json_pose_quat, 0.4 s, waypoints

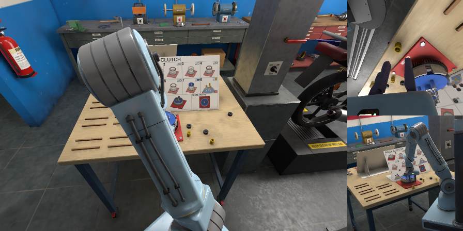R 405 -115 73, 1 0 -100, 97 26 1, 32. Head -40 42. Camera 4 131 611, 57 -48 -67, -64 -76 0
{"arm": {"position": [0.405, -0.115, 0.073], "rotation": [0.005, 0.609, 0.794, 0.001], "gripper": 0.032}, "head": [-0.700, 0.732]}

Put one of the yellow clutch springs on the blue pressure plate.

{"arm": {"position": [0.399, -0.107, 0.025], "rotation": [0.000, 0.607, 0.795, -0.002]}, "head": [-0.697, 0.733]}
